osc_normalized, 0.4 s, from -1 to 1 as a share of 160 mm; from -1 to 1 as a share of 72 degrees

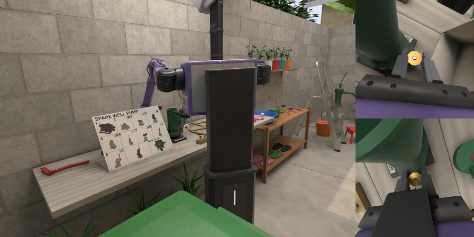R 494 116 883, -16 41 -90, 93 37 0, 27. L 419 241 883, -47 -55 -69, -76 65 0, 29. Base. Camera -929 364 1282, 96 -16 -23, -17 -98 -5

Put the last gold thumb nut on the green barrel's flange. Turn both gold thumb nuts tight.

[-0.006, -0.001, -0.001, 0.003, 0.000, 0.238, 0.17, -0.002, 0.002, 0.000, 0.004, 0.003, 0.234, 0.07, 0.000, 0.000, 0.001]
